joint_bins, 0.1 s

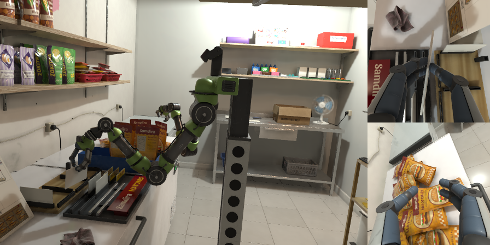R joints 50 20 127 12 -69 131, 451 -681 1104, 25 -74 -63, -90 6 -42, 42, tips 0 -30 146, 12 29 147, -12 29 147. L joints 12 28 111 -12 -90 143, 616 437 1027, 6 57 -82, 99 -11 -1, 0, tips 0 7 144, 12 -8 146, -12 -8 146. Torso joints 548. Base. Camera 14 1624 1477, 11 -98 -17, -99 -12 6

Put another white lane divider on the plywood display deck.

128 128 128 128 128 128 86 128 128 128 128 128 128 128 128 128 130 130 126 145 127 113 0 128 128 128 128 128 128 128 128 128 128 128 128 128
